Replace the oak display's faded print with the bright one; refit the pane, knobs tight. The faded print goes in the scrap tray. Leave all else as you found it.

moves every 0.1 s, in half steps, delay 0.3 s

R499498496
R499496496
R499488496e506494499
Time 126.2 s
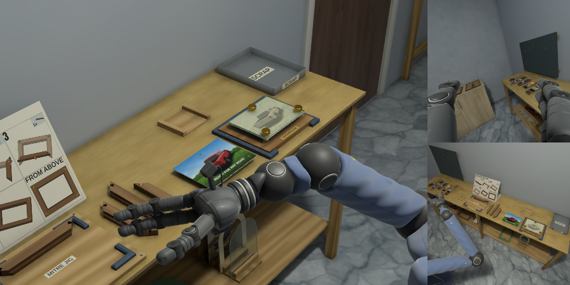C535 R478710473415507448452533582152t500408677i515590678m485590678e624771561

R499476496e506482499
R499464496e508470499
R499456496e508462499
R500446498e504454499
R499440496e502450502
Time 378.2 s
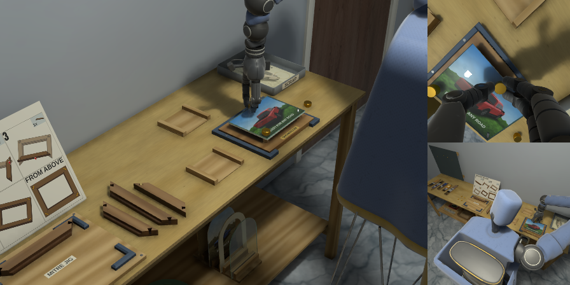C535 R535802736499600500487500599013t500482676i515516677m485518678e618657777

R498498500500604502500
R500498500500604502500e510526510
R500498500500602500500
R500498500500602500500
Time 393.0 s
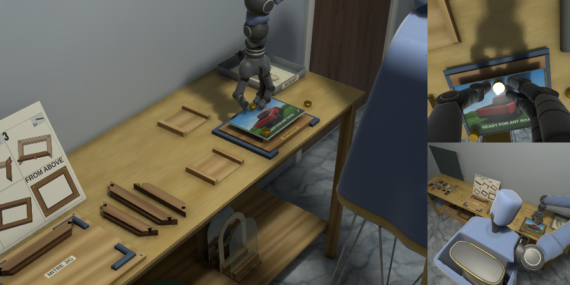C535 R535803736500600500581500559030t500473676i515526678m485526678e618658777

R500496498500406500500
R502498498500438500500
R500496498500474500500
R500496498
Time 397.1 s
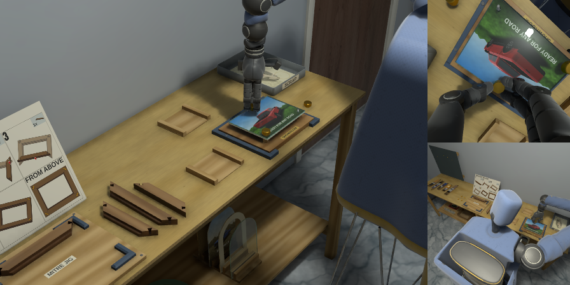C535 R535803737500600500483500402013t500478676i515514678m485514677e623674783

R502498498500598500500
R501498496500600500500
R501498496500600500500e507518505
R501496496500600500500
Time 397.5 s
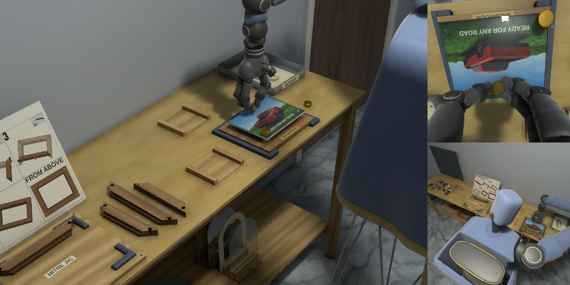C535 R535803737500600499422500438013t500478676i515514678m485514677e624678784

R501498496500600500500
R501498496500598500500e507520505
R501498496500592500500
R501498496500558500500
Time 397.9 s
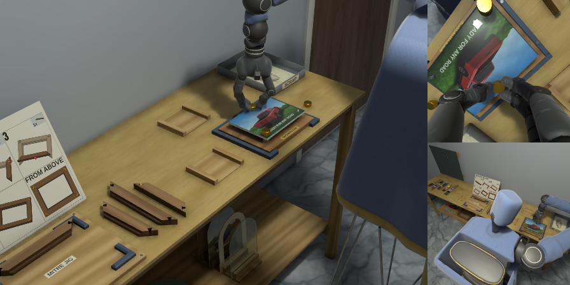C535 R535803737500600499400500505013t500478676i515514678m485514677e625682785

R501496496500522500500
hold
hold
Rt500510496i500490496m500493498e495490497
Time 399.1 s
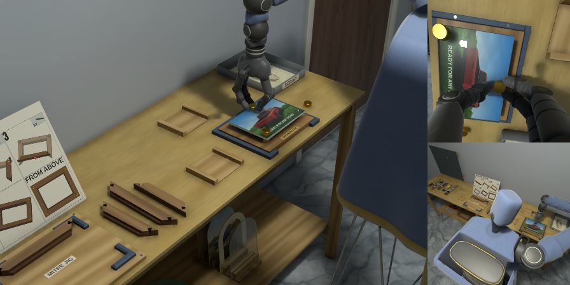C535 R536803737500600499413500549019t500476676i515518678m485517678e625679784

R499496496500400500500e493478493
R501498496500402498500
R500496498500404500500t500499500
R500496498500408500500
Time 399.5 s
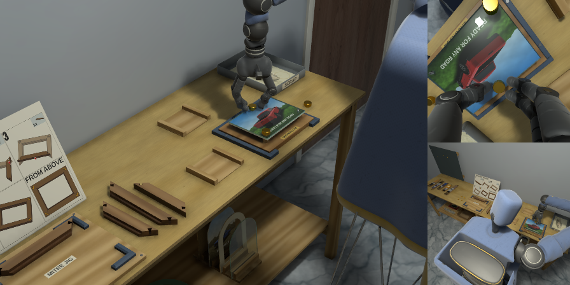C535 R535803737500600500402500481029t500473676i515525678m485525678e624675783

R500498498500406500500
R502498498502404500500
R502498498502402500500
R500496498500400500500
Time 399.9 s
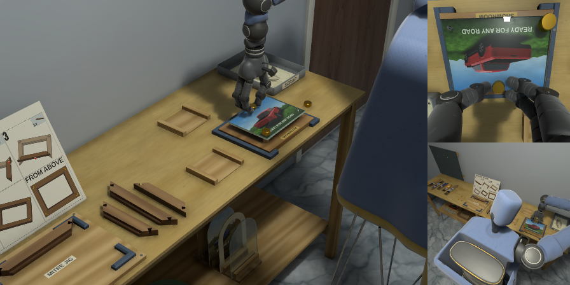C535 R535803736500600499437500422030t500473676i515526678m485525678e623672782

R500496498500400500500e495486495
R500496498500402500500
R499496496502402500500e493480493
R501498496500400500500
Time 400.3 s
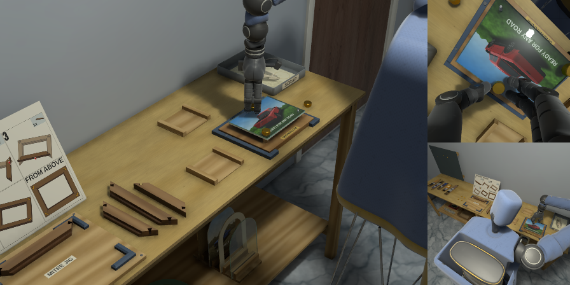C535 R536803737500600500494500400030t500473676i515526678m485525678e622670782

R502496498500400500500e497480492
R502496500500402500500
R500496498500402500500
R499498496500400500500e495480493
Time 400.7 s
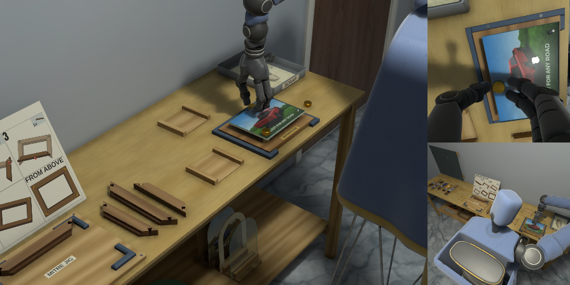C535 R535803736500600500569500427030t500473676i515526678m485525678e620665780

R500498498502400500500
R500496498502400500500
R500496498500402500500
R500496498500402500500e494480491
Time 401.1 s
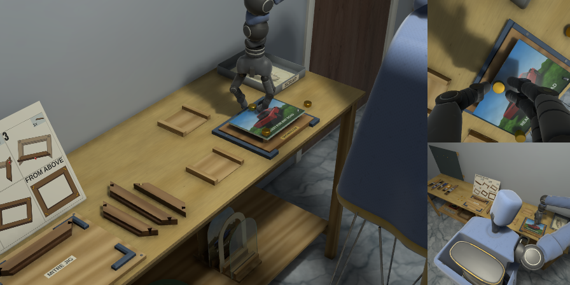C535 R535803737500600500598500482030t500473676i515526678m485525678e619661778

R502498498500400500500
R501498496500400500500
R502496498500402500500e490480488
R500496498500402500500
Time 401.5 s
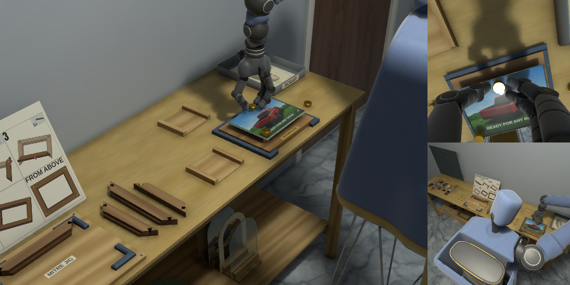C535 R535803737499600500581500559030t500473676i515526678m485525678e617656776

R500496498500406500500
R500498498500436500500
R500498498502474500500
R500498498
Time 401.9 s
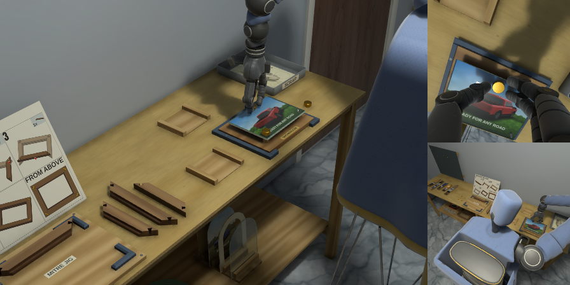C535 R536803736499600500522501598030t500473676i515526678m485525678e616651774

R500496498500500500500
R502496498
Rt500503500i500496500m500498500
R499498496500502500500t500504500i500495500m500496500
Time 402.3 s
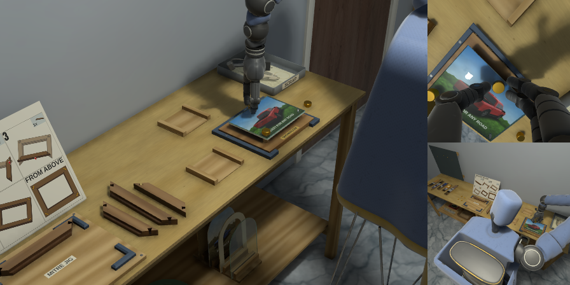C535 R535803737499600500493500600030t500473676i515526678m485525678e614649773

R499498496i500495500e504522509
R500498498500502500500t500504501i500495500m500496501e511528514
R502498500t500504501i500495500m500496501e513530516
R502496498500504500500t500499500i500495500m500495500e511528514
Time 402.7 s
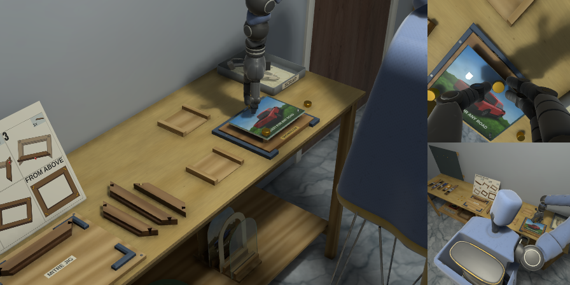C535 R536803737499600499493500600028t500474676i515524678m485524678e615649773

R502498498i500495500m500494500e511526514
Ri500498500m500494500e508528513
R500498498502502500500i500500499m500494500e508528513
Rt500503499i500497499m500498499
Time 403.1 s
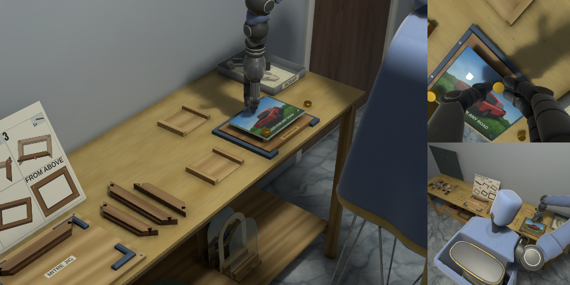C535 R536802737499600499495501600019t500477678i515517678m485519678e617654776

R501498496500502500500t500509497i500493497m500495497
R501496496500502500500t500514496i500489497m500491496
R501496496500508500500t500511496i500491497m500492496
R499496496500538500500t500510497m500492497
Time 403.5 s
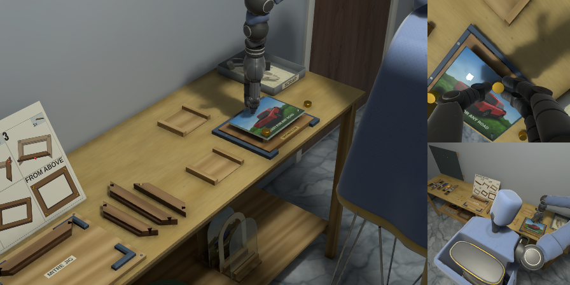C535 R535803737500600500497500600017t500475677i515516678m485515679e619659777

R500498498500574500500
R502498498500594500500t500511496i500490496m500490496e508524511
R501496496500600500500t500513495i500489496m500489496
R499496496500600500500t500514494i500488495m500489495
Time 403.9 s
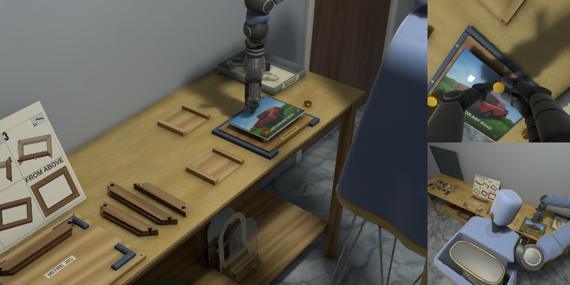C535 R535803736500600500509500600014t500478676i515515678m485515678e619660778

R500498498500600500500e508524509
R502498498500600502500
R499496496502598500500t500514495i500489496
R499496496500598500500e505520507
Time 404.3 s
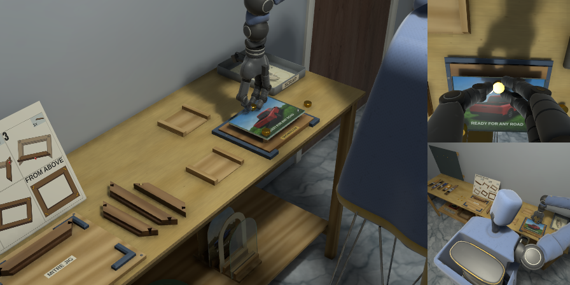C535 R535803737500600500571500571014t500478676i515514678m485514678e621664780

R499496496500600500500
R502496498500600500500
R502496498500598500500e505526507
R500496498500594500500e500508502
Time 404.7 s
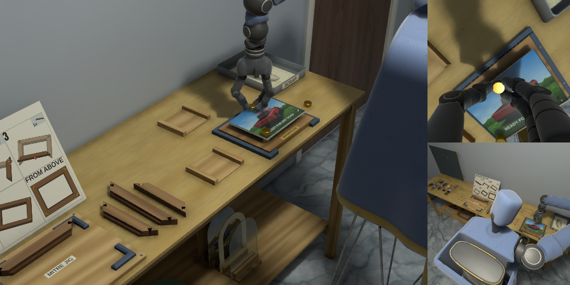C535 R535803737500600500600500506014t500478676i515514678m485514677e621668781

R500498498502592500500e498500500
R500496498502594500500
R502496498500598500500e507516505
R502498498500600502500
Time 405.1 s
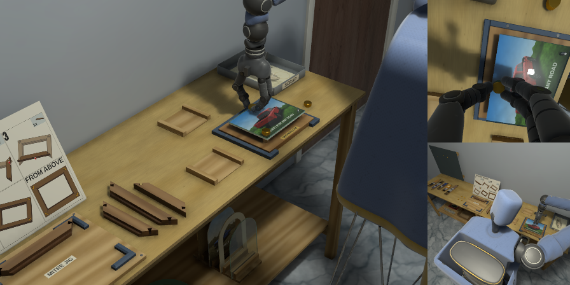C535 R535803737500600500580500440014t500478676i515514678m485514677e622672782

R502496498500598502500
R502496498500598500500e507522507
R500498498500600500500
R499498496500600500500e505520505
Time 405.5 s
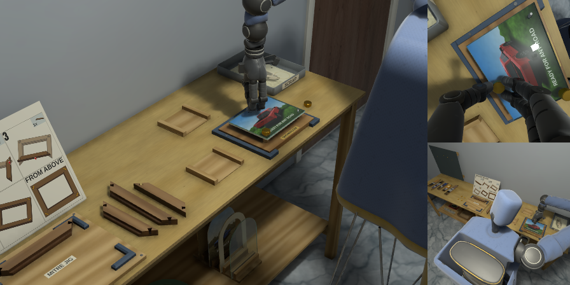C535 R535803736500600500522500403014t500478676i515514678m485514677e623674783

R502496498500600500500
R502496498500598500500
R502498498500598500500e507522505
R502496498500600500500
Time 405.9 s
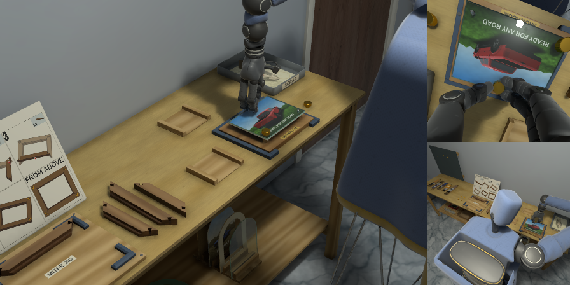C535 R535803737500600500461500408013t500478676i515514678m485514677e624678784

R502496498502600500500e507516505
R501498496502598500500
R501498496500598500500e505516503
R502498498500600500500
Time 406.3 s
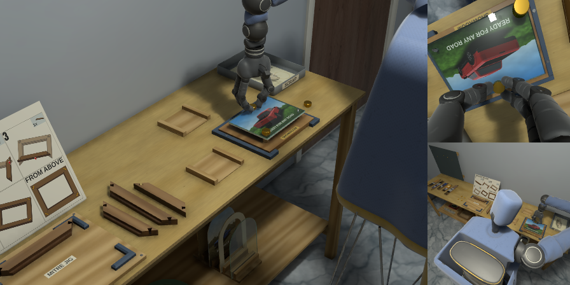C535 R535803737500600499410500457013t500478676i515514678m485515677e625682785

R502498498500598500500
R501498496500566500500
R501496496500528500500
Ri500488495m500489497
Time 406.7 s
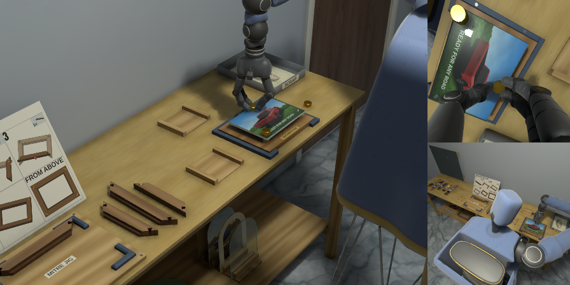C535 R535803737500600499404500527013t500478676i515514678m485515678e626685785

hold
Rt500511496i500489496m500491497e498496498
Rt500505498i500495498m500496498e498490498
R502498498500494500500t500499500i500501500m500500499e500484498
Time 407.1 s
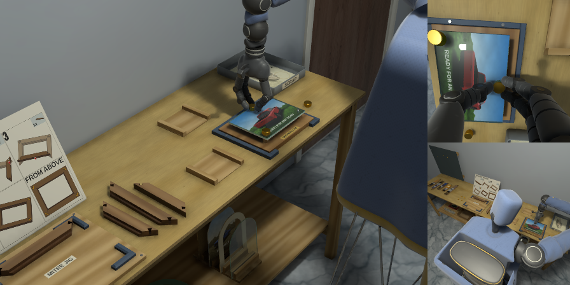C535 R535803737500600499422500562013t500479676i515514678m485515678e626687786

R502498498500492500500t500498500i500502500m500502499e495478495
R501498496500488500500t500497500i500503500m500503500e495478495
R500496498500460500500t500496500i500503500m500504500
R500498498500424500500t500495500i500509500m500509500e500484498
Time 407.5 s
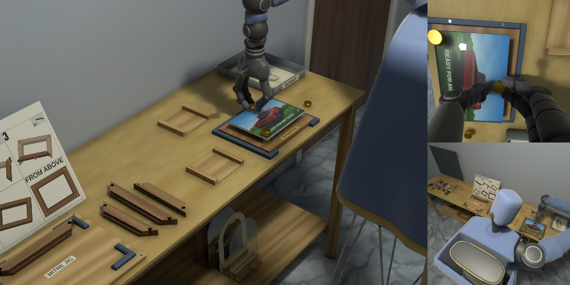C535 R535803737500600499421500561015t500478676i515515678m485516678e626685785

R500496498500404500500t500498500
R500496498500400500500i500506500m500505500e491482494
R500498498500400500500
R500498498500400500500
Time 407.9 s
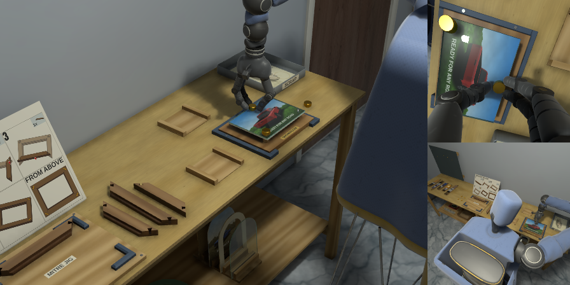C535 R536803737500600499407500536024t500473676i515520678m485520678e625680785

R501496496502398500500e493484495
R501496496502398500500
R499496496500400500500e493480493
R500498498500402498500
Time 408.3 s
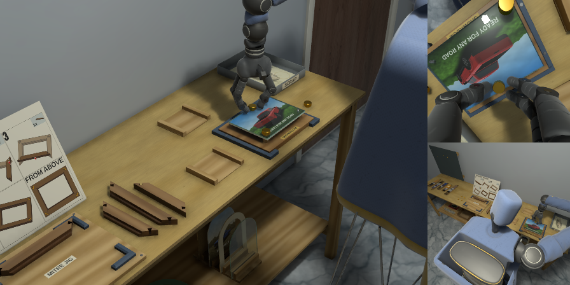C535 R535803737500600499407500464030t500473676i515526678m485525678e624677784

R500496498500404500500e502496500
R502498498500404500500
R502498500500402500500
R500496498500400500500
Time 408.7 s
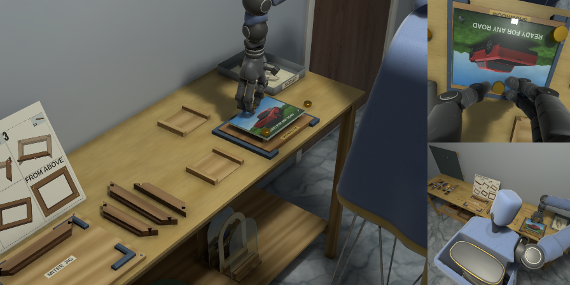C535 R535803736501600500447500415030t500473676i515526678m485525678e622672782

R499496496502400500500e493486495
R499496496502400500500
R500496498500400500500e495480493
R502498498500398500500
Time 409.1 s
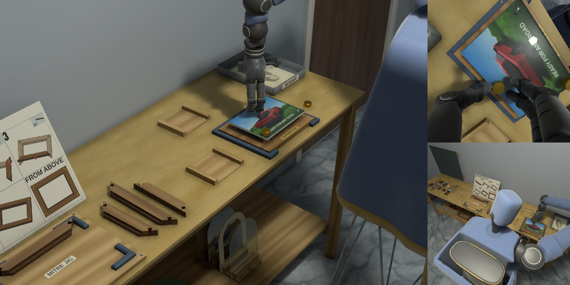C535 R536803737501600500523500403030t500473676i515526678m485525678e622671782

R502496498500398500500
R502496498500398500500e495482493
R500498498500398500500
R499498496500400500500e495480493
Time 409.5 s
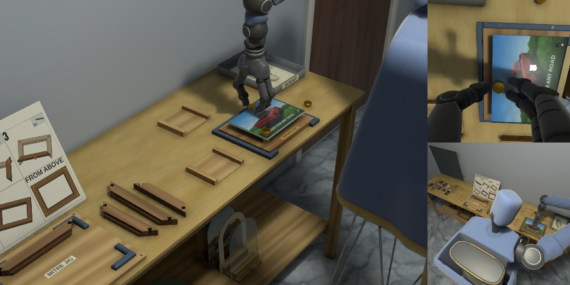C535 R535803737500600500583500444030t500473676i515526678m485525678e620666780

R500496498500400500500
R500496498500398500500
R502498498500398500500e494480491
R502498498500400500500
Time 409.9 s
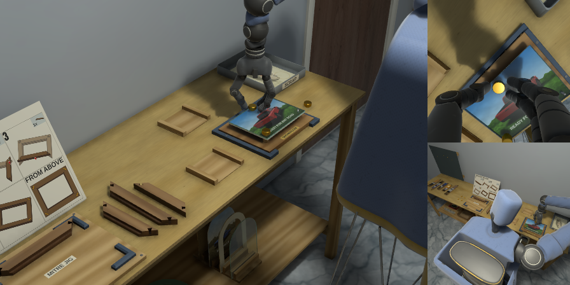C535 R535803737500600500599500514030t500473676i515526678m485525678e619662779

R500494498502400500500
R500496498500400500500e492480489
R500496498500398500500
R500498498500398500500
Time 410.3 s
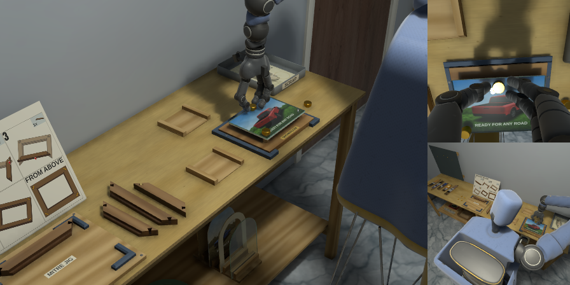C535 R536803737500600500564500577030t500473676i515526678m485525678e618657776

R502498498500402500500e490480490
R500496498500432500500
hold
R499498496500494500500
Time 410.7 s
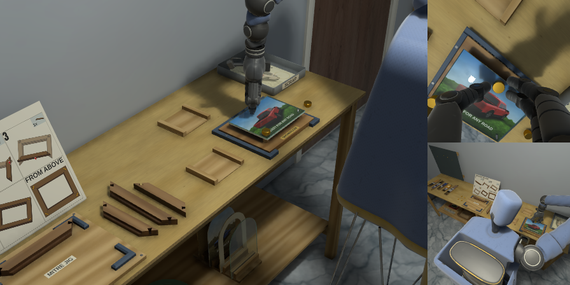C535 R536803737500600500496500600030t500473676i515526678m485525678e616652774

hold
hold
Rt500501500i500497500m500498500e505516507
R502498498500502500500t500504500i500495500m500496500e510524512
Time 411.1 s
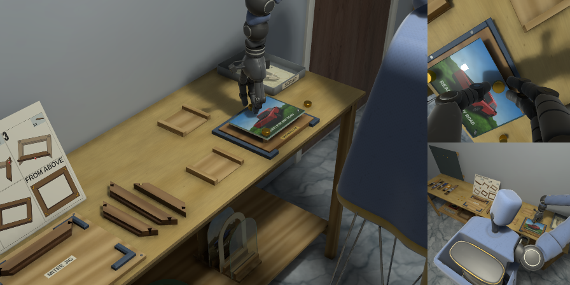C535 R535803736500600499466501594030t500473676i515526678m485525678e614649773

R502498498500504500500i500495500m500496500e513528516
Rt500504501i500495500m500496501e508524513
R500496498502502500500t500504501i500495500m500496501
R502498498502502500500t500499500i500495500m500495500
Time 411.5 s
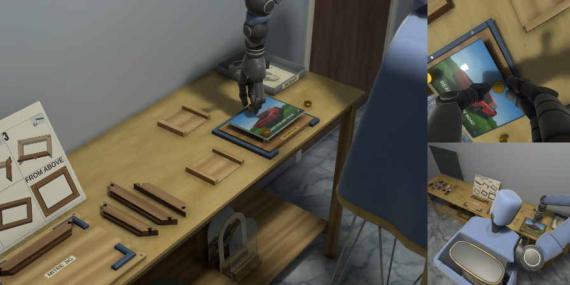C535 R535803736500600499466501594027t500474676i515524678m485524678e615651774

R499498496500502500500i500495500m500494500
R500498498500504500500i500495500m500494500
Ri500499500m500498500
R502498498500502500500t500508498i500495498m500495498e497494496
